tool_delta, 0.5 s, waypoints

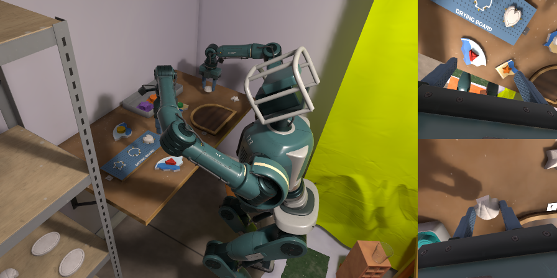R 62 868 1482, -1 100 0, 89 1 -45, 47. L -117 744 984, 0 100 0, 29 0 96, 110. Base. Camera 1765, 5 64 77, 100 -7 0

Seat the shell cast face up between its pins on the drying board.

R500500474500500500496 B500500500
